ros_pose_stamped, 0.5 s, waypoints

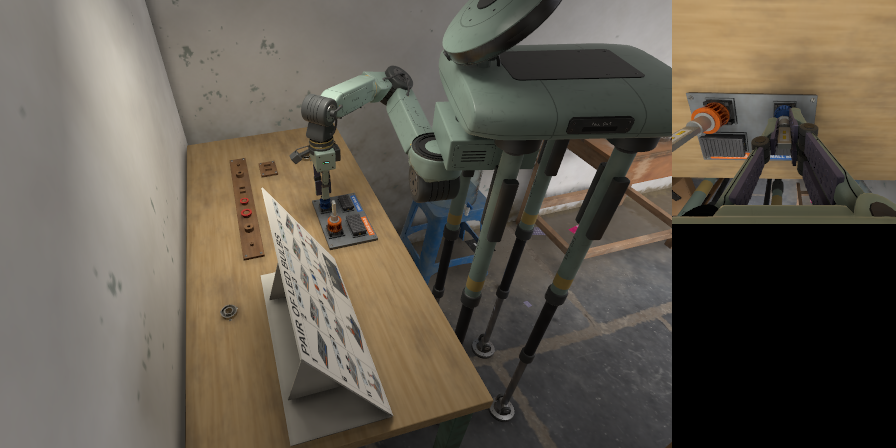R 519 -45 957, 0 0 -100, 28 -96 0, 13. Base. Camera 456 909 1657, 3 -76 -65, -100 -1 -3
pose: {position: {x: 0.5187, y: -0.0447, z: 0.9571}, orientation: {x: -0.990, y: -0.144, z: 0.001, w: 0.000}}
gripper: {position: 0.0130}
base: {forward: 0.0000, left: 0.0000, turn_left: 0.000}

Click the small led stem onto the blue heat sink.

pose: {position: {x: 0.5188, y: -0.0450, z: 0.9418}, orientation: {x: -0.990, y: -0.144, z: -0.001, w: 0.000}}
gripper: {position: 0.0069}
